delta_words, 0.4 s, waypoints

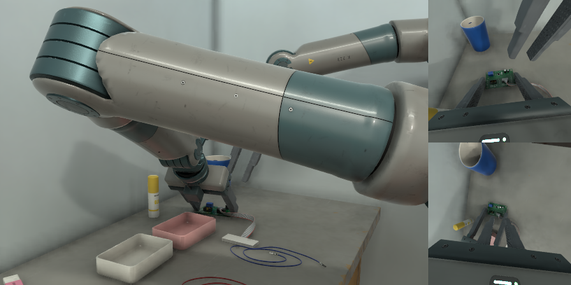R 57 226 921, -34 93 10, 87 36 -33, 30. L 4 312 932, 26 67 69, 93 0 -36, 84. Camera 329, 0 17 99, 100 0 0

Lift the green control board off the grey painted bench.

R down 1 away 1 close 3 L right 3 up 11 near 1 tipaway 1 tipleft 4 close 9
